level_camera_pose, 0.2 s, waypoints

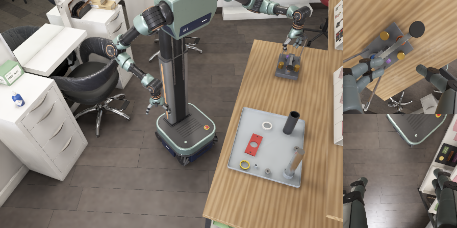R -164 1312 1117, 0 100 0, 100 0 -4, 126, tips 0 -75 146, 12 74 147, -12 74 147. L 686 1077 1403, 1 100 0, -89 1 -46, 60, tips 0 39 137, 12 -38 138, -12 -38 139. Base. Camera 2129, -5 77 64, 100 6 0
R459828529500600500600500496126t500500500i500500500m500500500 L671769601501600500411501454060t500500500i500500500m500500500 B500500500

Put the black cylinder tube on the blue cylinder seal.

R459828530 B516489479
